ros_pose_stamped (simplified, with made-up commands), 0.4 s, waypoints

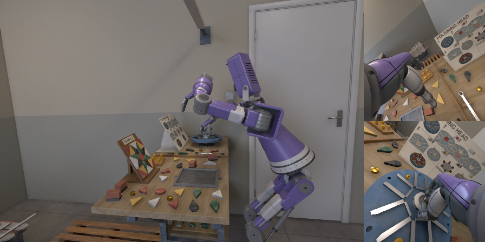R 428 -443 86, -1 0 -100, 99 14 -1, 13, tips 17 27 106, 17 67 108, 6 44 74, -10 40 66. L 479 -79 343, 0 0 -100, -100 0 0, 96, tips 15 12 123, 21 -106 124, 4 -106 125, -13 -107 122. Base. Camera 228 1347 480, 22 -96 -15, -98 -21 -5
right_pose: {position: {x: 0.4276, y: -0.4432, z: 0.0864}, orientation: {x: -0.654, y: -0.756, z: 0.002, w: 0.004}}
right_gripper: {position: 0.0133}
right_thumb: {thumb_x: 0.0168, thumb_y: 0.0270, thumb_z: 0.1064}
right_index: {index_x: 0.0172, index_y: 0.0669, index_z: 0.1077}
right_middle: {middle_x: 0.0064, middle_y: 0.0437, middle_z: 0.0740}
right_ring: {ring_x: -0.0099, ring_y: 0.0402, ring_z: 0.0658}
left_pose: {position: {x: 0.4785, y: -0.0786, z: 0.3428}, orientation: {x: 0.707, y: -0.707, z: 0.001, w: 0.000}}
left_gripper: {position: 0.0960}
left_thumb: {thumb_x: 0.0151, thumb_y: 0.0120, thumb_z: 0.1231}
left_index: {index_x: 0.0211, index_y: -0.1057, index_z: 0.1242}
left_middle: {middle_x: 0.0040, middle_y: -0.1063, middle_z: 0.1253}
left_ring: {ring_x: -0.0125, ring_y: -0.1069, ring_z: 0.1216}
base: {forward: 0.0000, left: 0.0000, turn_left: 0.000}

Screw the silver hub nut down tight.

right_pose: {position: {x: 0.4292, y: -0.4427, z: 0.0876}, orientation: {x: -0.339, y: -0.941, z: 0.002, w: 0.003}}
right_gripper: {position: 0.0136}
right_thumb: {thumb_x: 0.0167, thumb_y: 0.0270, thumb_z: 0.1064}
right_index: {index_x: 0.0170, index_y: 0.0667, index_z: 0.1076}
right_middle: {middle_x: 0.0064, middle_y: 0.0439, middle_z: 0.0742}
right_ring: {ring_x: -0.0099, ring_y: 0.0405, ring_z: 0.0652}
left_pose: {position: {x: 0.4786, y: -0.0787, z: 0.3427}, orientation: {x: 0.707, y: -0.707, z: 0.000, w: 0.000}}
base: {forward: 0.0001, left: 0.0001, turn_left: 0.000}
